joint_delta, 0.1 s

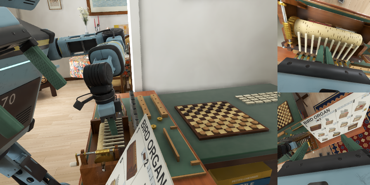R joints 131 73 -65 134 -83 95 -118, 402 -294 365, 49 11 -87, 3 -99 -11, 110. L joints 122 14 -104 110 -97 79 -71, 422 12 111, 13 3 -99, -21 98 0, 5. Torso joints 412. Base. Camera 561 -511 453, -8 93 -36, 100 7 -5

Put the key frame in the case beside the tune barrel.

L499501499501498499501495 B500500500
